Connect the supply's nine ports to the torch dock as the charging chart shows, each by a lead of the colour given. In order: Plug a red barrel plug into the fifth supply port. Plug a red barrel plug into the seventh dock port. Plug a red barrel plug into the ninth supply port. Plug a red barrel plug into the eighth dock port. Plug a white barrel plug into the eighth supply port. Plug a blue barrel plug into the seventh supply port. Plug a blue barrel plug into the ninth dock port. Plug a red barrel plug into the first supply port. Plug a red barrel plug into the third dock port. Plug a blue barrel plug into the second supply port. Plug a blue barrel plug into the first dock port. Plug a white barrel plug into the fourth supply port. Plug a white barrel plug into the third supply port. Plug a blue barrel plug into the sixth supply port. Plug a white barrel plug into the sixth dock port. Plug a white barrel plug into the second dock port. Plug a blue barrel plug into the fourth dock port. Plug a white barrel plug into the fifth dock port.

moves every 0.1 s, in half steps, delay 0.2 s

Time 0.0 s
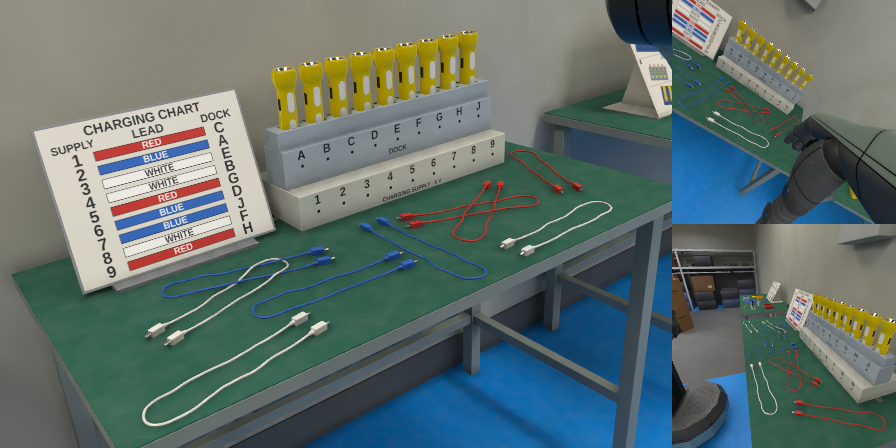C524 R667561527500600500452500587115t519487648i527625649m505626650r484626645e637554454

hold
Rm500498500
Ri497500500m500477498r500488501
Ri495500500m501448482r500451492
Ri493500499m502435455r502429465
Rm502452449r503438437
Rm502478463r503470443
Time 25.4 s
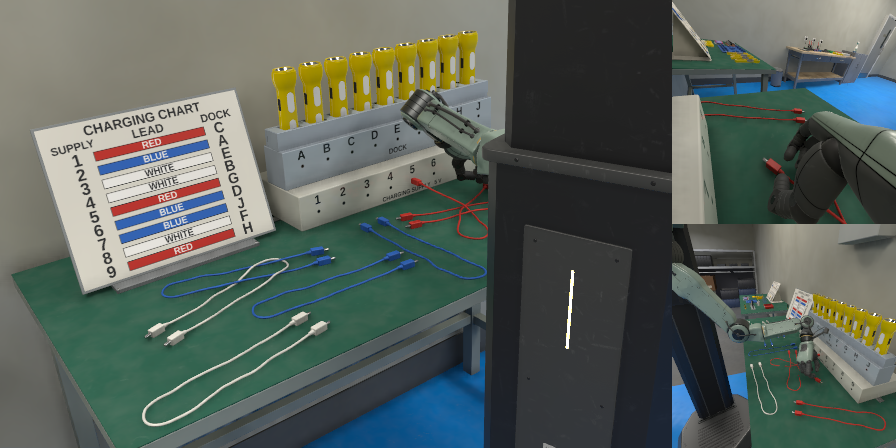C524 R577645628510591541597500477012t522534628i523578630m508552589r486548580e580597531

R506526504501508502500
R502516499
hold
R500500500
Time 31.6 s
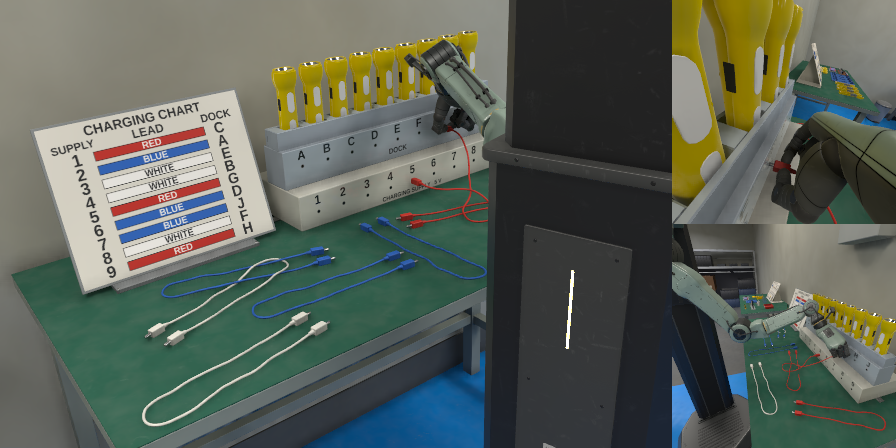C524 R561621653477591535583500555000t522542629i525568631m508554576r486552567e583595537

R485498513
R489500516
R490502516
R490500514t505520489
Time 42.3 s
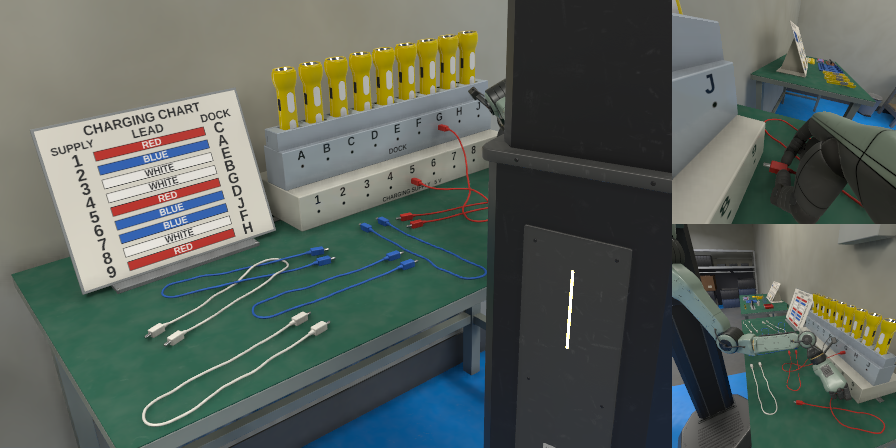C524 R598644657479590537587500549001t522540628i525567631m508554576r486552568e599600533

Rt503514493i503486491m500500498
R500500500497500499500t502509496i501490494r500501498
R499500503492508494500t502508496i501491495r500500499
R495498504487516492500
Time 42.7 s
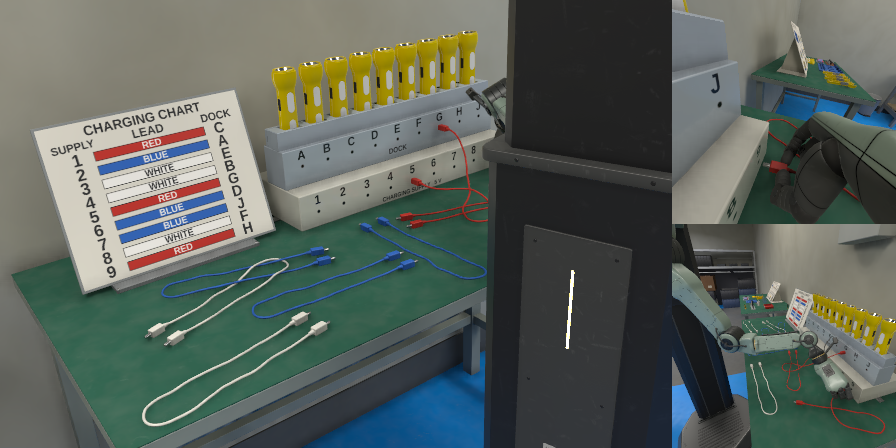C524 R597644658479590537587500549001t523540628i525567631m508554575r486552567e598600533

R494496506489512493500t502510495i502491494m500500501r500499501
R496498506t501509496i502491495
R497500505i502492495
R497498505
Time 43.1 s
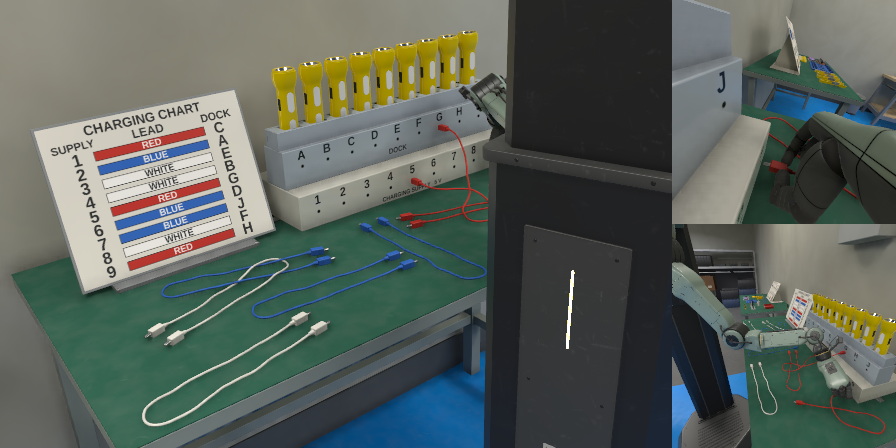C524 R597644659486594532590499543002t524540629i525567631m508554574r486552566e596595539

R496498506
R496500506
Ri501491495
R497500505t502511495i501488494
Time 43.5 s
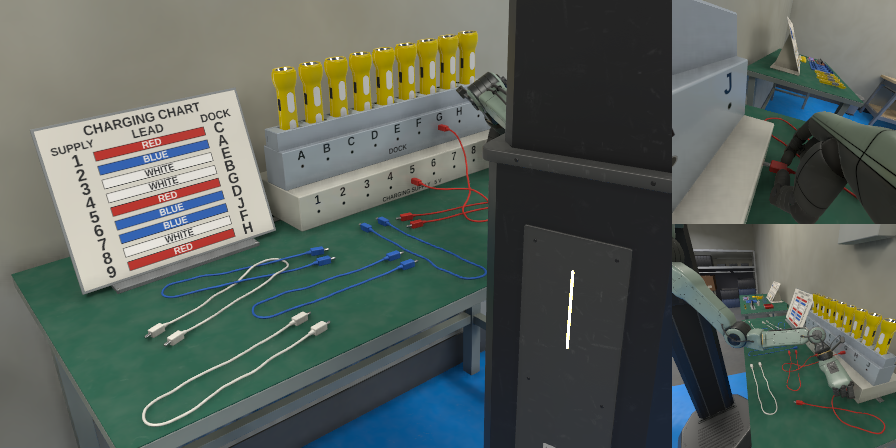C524 R596644660486594532591499542002t523540628i525567630m508554575r486552567e595594541

Rt503514494i502487492
Rt503516493i503485491
Rt504519491i504482489
R501500497t504520490i504481488
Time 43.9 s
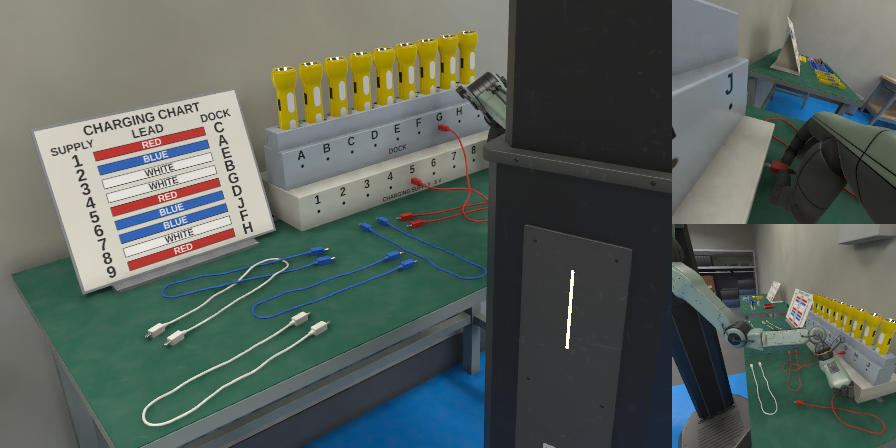C524 R596644660486594532591499542002t522540628i525567630m508554575r486552567e595594541

R504500492t504521489i504479487
R504504494t504519490i504481488
R504504499t503515493i503485491m500500499r500501499
Rt502511495i502489494
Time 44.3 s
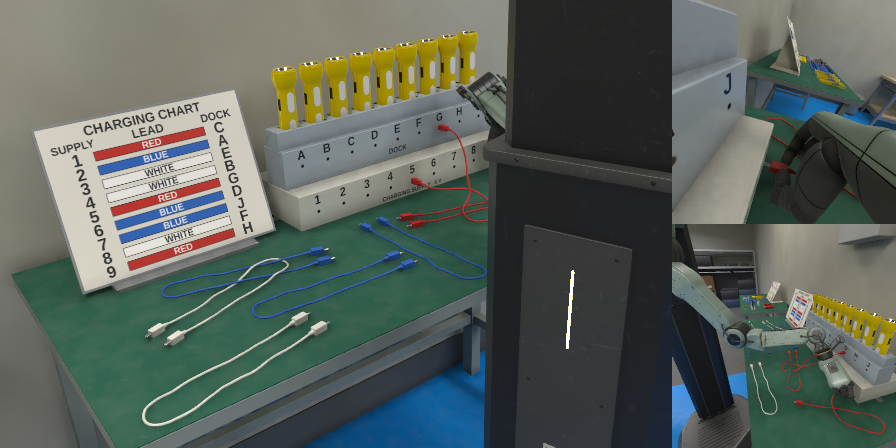C524 R596644659486594532590499543001t523540629i525567631m508554575r486552567e595595540

R499500503t502510496i502490495
R497498505
R496498506m500500501r500499501
R496500506
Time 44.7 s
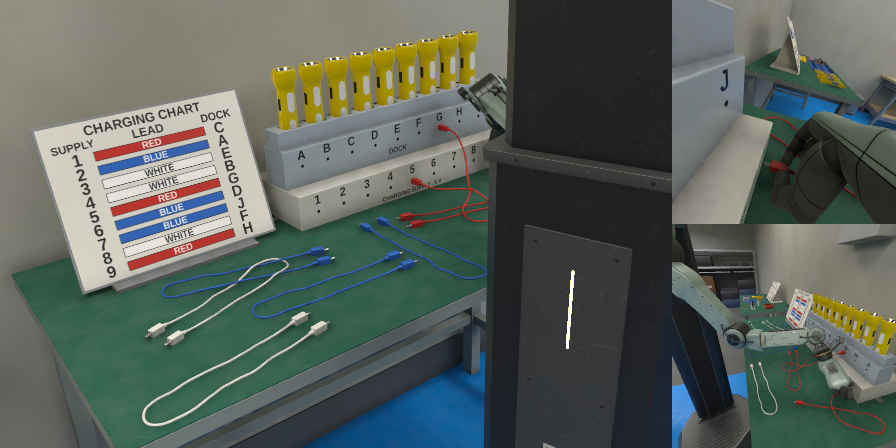C524 R597644659486594532590499543001t523540629i525567631m508554574r486553566e595595540

R494500506t502511495i502489494
Rt502514494i502487493
Rt503516493i503485491
Rt503518492i504484490
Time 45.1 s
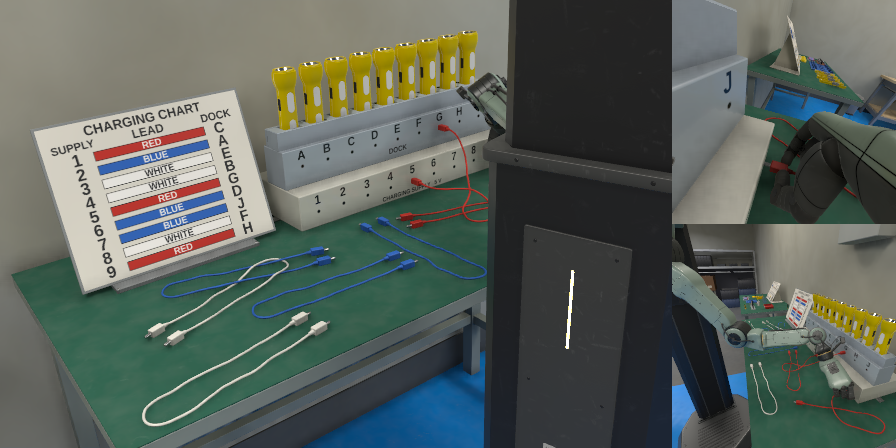C524 R596644660486594532591499542001t523540629i525567631m508554575r486552567e595594541

Rt503519490i504482488
Rt504521489i505480487
hold
hold
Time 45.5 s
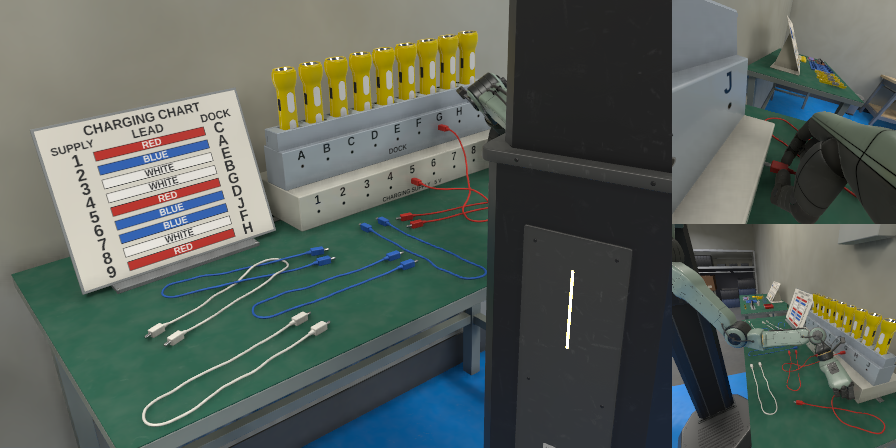C524 R596644660486594532591499542001t523541629i525567631m508554575r486552567e595594541

hold
R501500497
R505500490
R505502490t503519490i504481488
Rt502515493i503485491m500500499r500501499
R502498499t502510495i502489493
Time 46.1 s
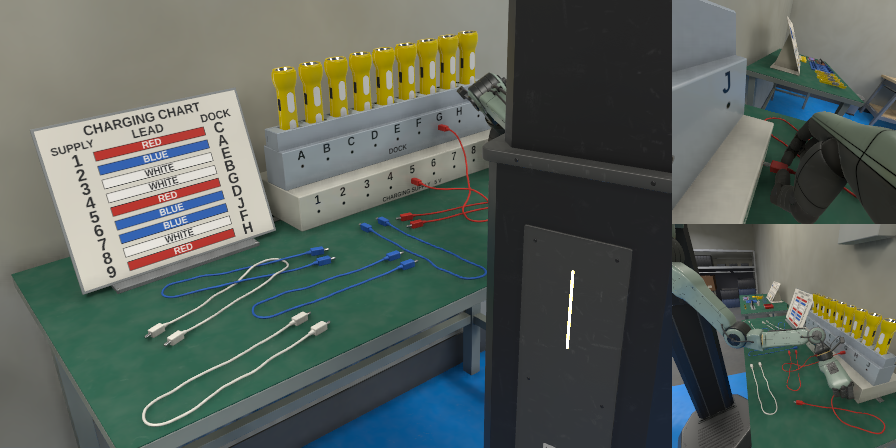C524 R597644659486594532590499543000t523541629i525567631m508554575r486552567e595595540

Rt502509496i502490494
hold
Rm500500501r500499501
R497496499
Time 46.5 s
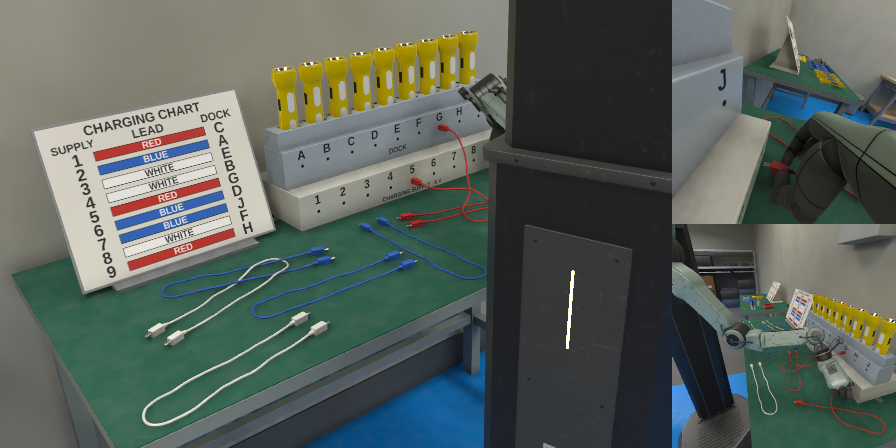C524 R597644659486594532590499543001t523540629i525566631m508554574r486553566e596595539

R495490497
R493490498
R494496500
R497498503
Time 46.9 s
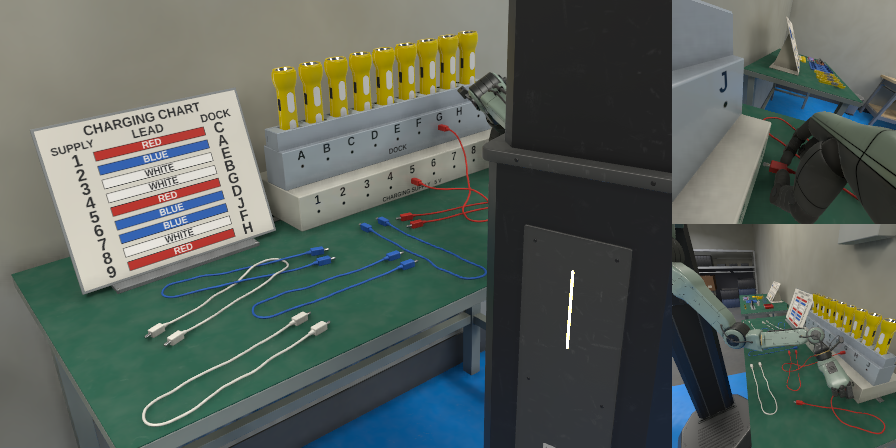C524 R597643658486594532590499543001t523540629i526567631m508554575r486552567e595595539

R497500505
R497500505
R496500506
Rt502512495i501488493
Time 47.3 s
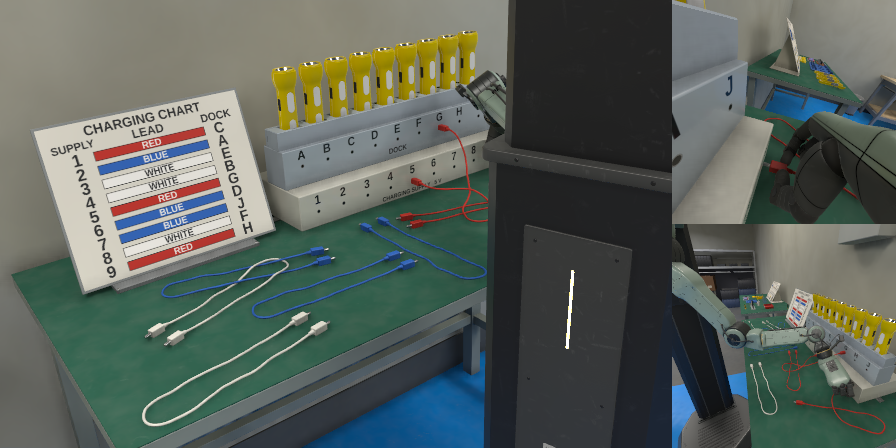C524 R595643659486594532590499543001t523540629i526567631m508554575r486552567e595595540

R496500506t503514493i502486491
Rt504516492i503484490
Rt504518491i504483489
Rt504520489i504481487
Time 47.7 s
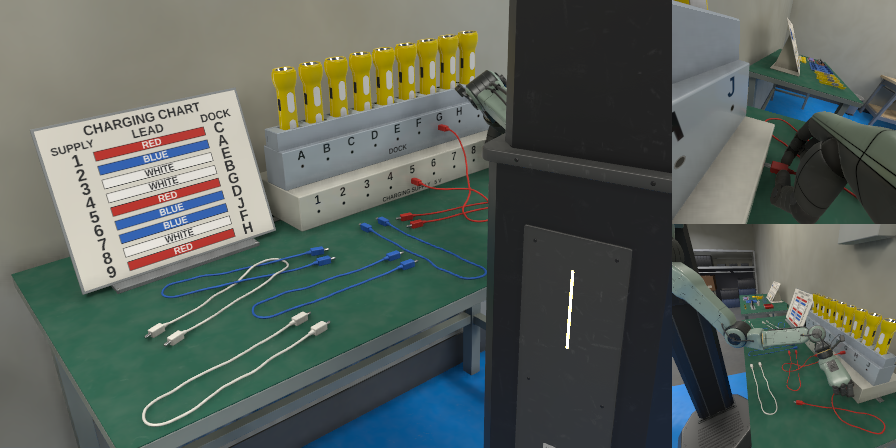C524 R595643659486594532591499542001t522540629i525567631m508554575r486552567e595594541

Rt505521489i505480487
hold
hold
R499500498
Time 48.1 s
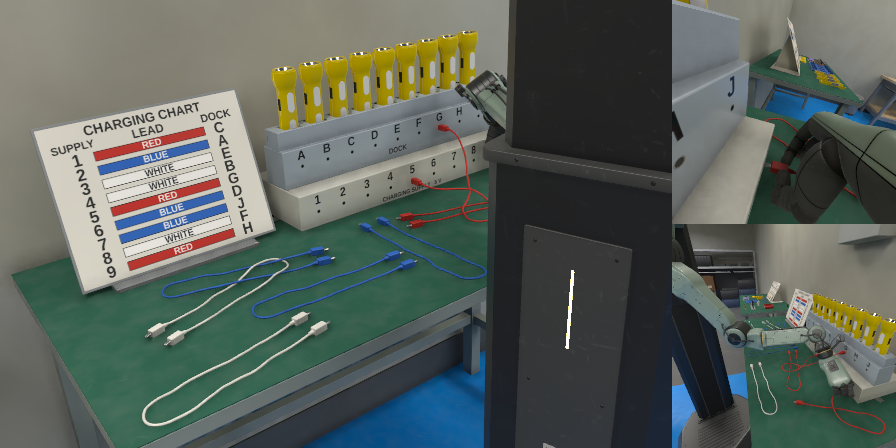C524 R595643659486594532591499542001t522540629i525567631m508554575r486552567e595594540

R504500494
R507504496
R506506500t503518491i504484489
Rt502513493i503487492m500500499r500501499
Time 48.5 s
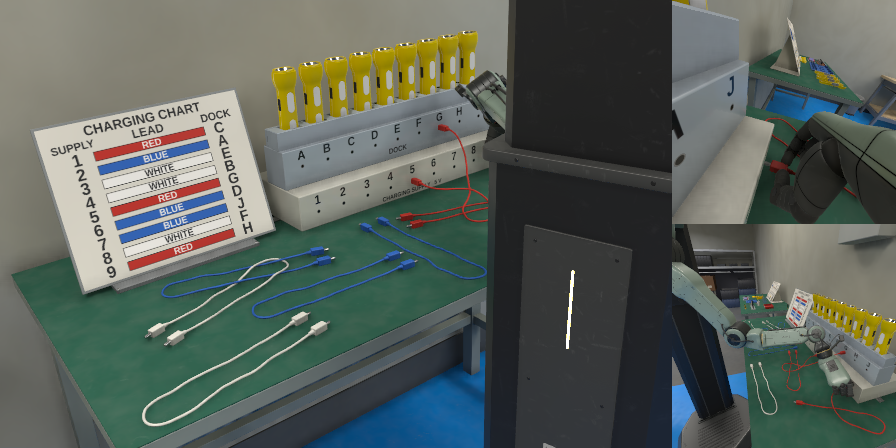C524 R595643659486594532590499543001t524540629i525566631m508554575r486552567e595595540

R501500502t501510495i502490494
R497500505
R496500506
R496500506
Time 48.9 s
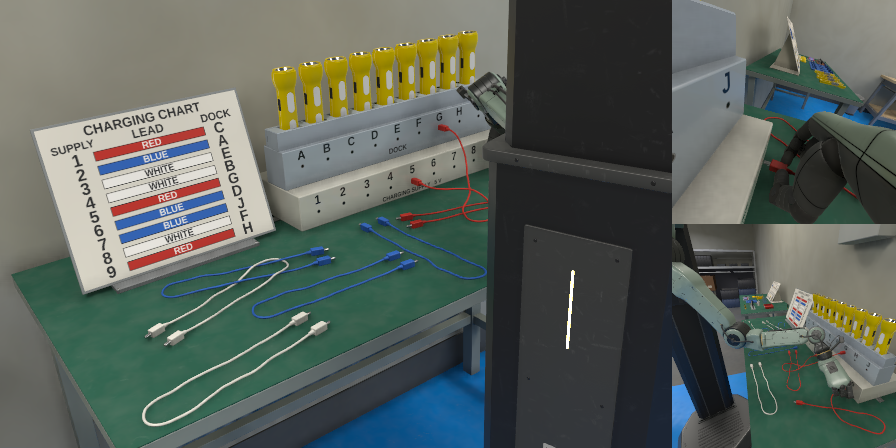C524 R596644659486594532590499543001t524540629i525566631m508554575r486552566e595595540

R494500506t501512495m500500501r500499501
Rt502514494i503487493
R496500506t503516493i503485491
Rt503517491i502483489
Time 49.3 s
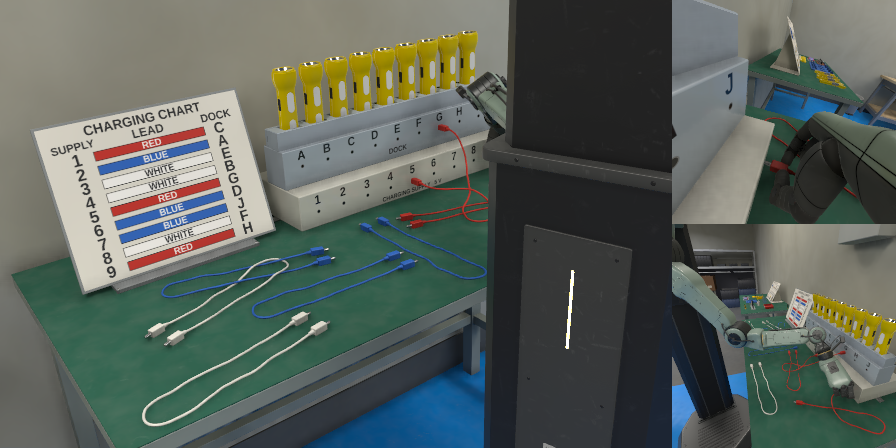C524 R596644660486594532591499542001t523540629i525567631m508554575r486552566e595594541

Rt504518491i499481487
Rt505520489i502479485
Ri503479486
hold
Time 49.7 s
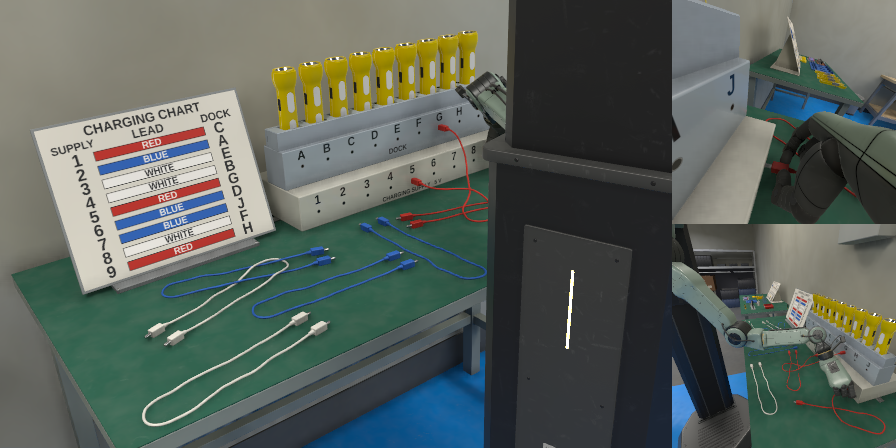C524 R596643660486594532591499542001t522541628i526567631m508554575r486552567e595594541

Ri504480486
hold
hold
hold
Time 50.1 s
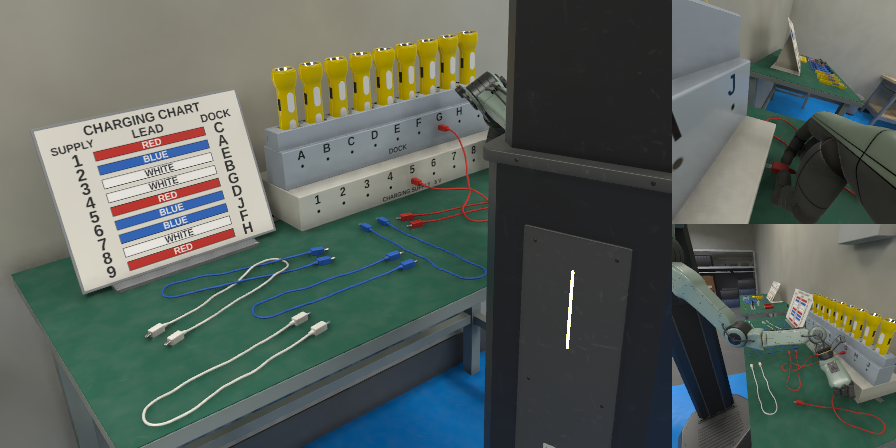C524 R596643660486594532591499542001t522541628i525567631m508554575r486552567e595594541

R501500497
R504498492
R504496492t505519491i504481488
R500490494t504515494i503485491m500500499r500501499
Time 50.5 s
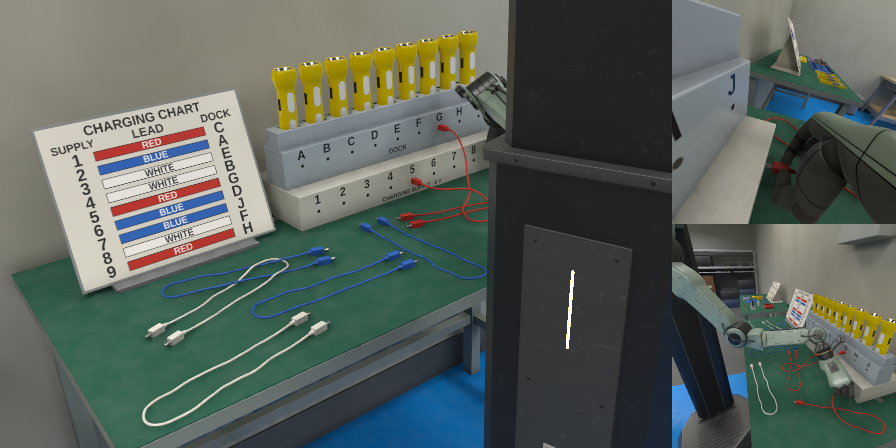C524 R596643660486594532590499543001t522541628i525567631m508554575r486552567e595594541

R497490499t504510496i502489494
R496498501t504509496i502490494
R497500505
R496500506t502510496m500500501r500499501
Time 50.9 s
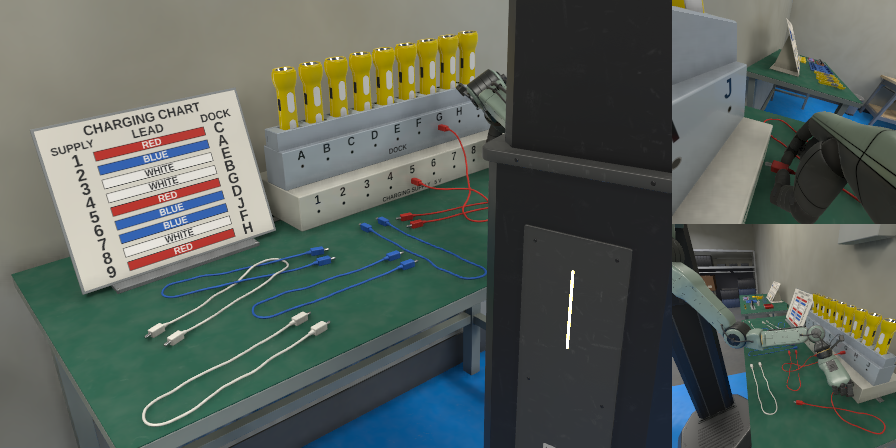C524 R596642659486594532590499543001t523540629i525567631m508554575r486552566e595595540

R496500506
R496500506t502511496i502489494
R496500506t502513494i502487492
R496500506t503515493i503485491
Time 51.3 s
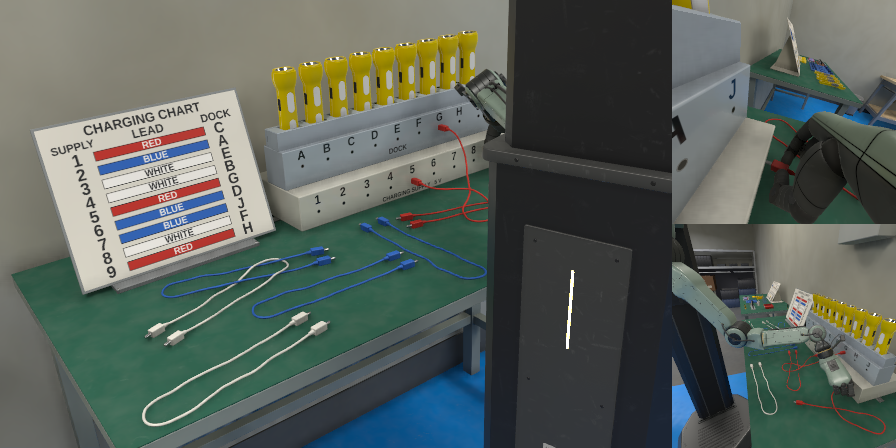C524 R595642660486594532591499542001t524540629i525567631m508554575r486552567e594594541

Rt503517492i504484490
Rt503519490i504482488
Rt504521489i505480487
R501500497
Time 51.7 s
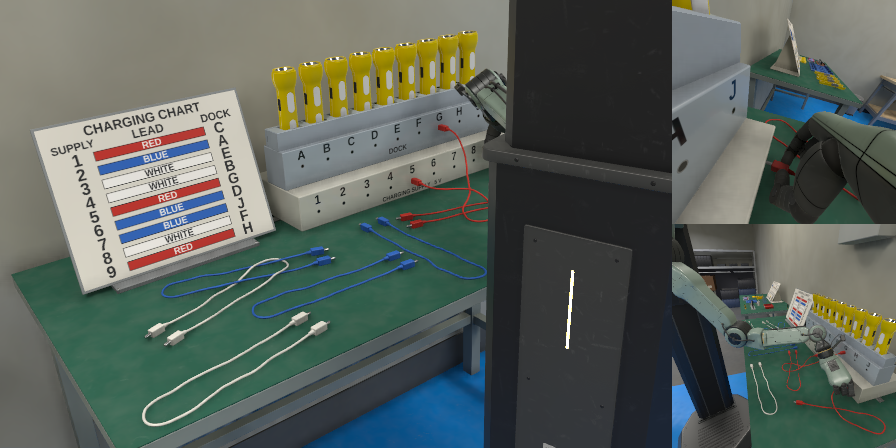C524 R595642660486594532591499542001t524540629i525567631m508554575r486552567e594594541

R505500490
R508502491t503520490i504482488
Rt502516493i503485491m500500499r500501499
Rt501511495i502489494
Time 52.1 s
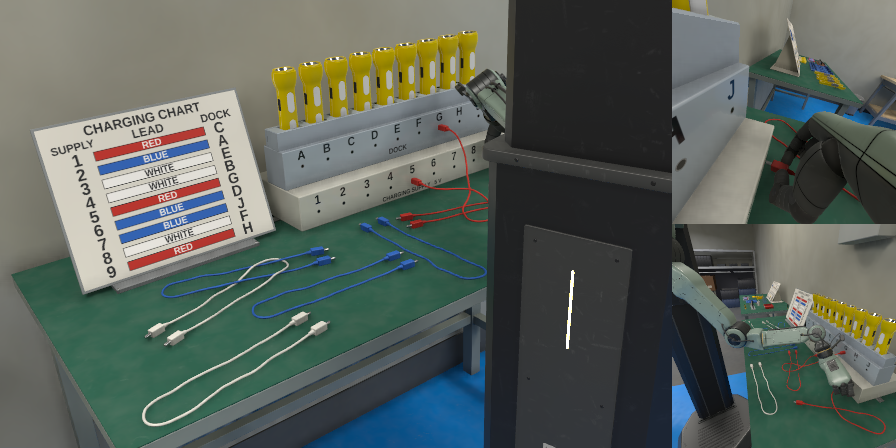C524 R595642659486594532590499543001t524540629i525566631m508554575r486552567e595595540

Rt502510496i502490494
hold
Rm500500501r500499501
hold
